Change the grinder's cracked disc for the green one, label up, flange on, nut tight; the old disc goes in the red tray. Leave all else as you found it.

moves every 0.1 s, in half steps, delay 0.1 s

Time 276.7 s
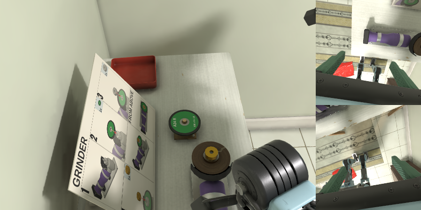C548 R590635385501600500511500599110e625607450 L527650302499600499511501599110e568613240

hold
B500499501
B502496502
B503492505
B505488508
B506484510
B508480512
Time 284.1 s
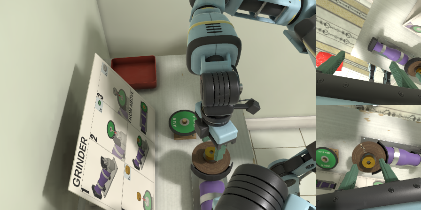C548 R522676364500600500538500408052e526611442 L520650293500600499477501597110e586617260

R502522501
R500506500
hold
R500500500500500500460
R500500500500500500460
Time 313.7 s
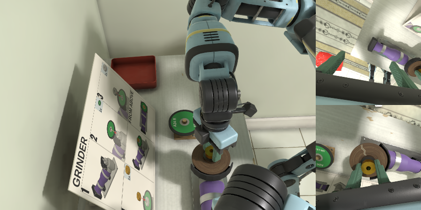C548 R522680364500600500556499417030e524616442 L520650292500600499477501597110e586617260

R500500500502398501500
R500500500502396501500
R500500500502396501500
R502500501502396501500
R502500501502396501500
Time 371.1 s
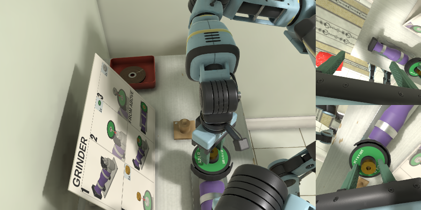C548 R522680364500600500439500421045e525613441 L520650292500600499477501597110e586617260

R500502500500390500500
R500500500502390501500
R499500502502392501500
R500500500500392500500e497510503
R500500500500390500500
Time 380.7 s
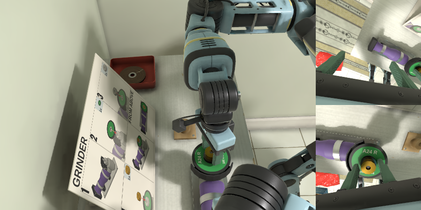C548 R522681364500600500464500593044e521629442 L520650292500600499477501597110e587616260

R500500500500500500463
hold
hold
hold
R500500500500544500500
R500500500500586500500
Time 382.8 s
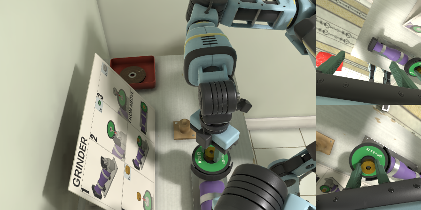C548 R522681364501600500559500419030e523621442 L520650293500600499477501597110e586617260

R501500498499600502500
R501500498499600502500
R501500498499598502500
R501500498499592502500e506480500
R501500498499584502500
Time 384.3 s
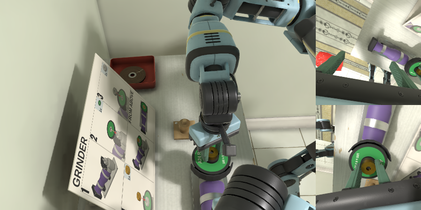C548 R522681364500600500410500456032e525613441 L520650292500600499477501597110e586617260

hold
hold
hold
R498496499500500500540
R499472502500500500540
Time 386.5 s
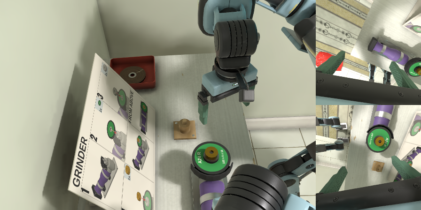C548 R530653377500600500410500457110e531598455 L520650292500600499477501597110e586617260

done
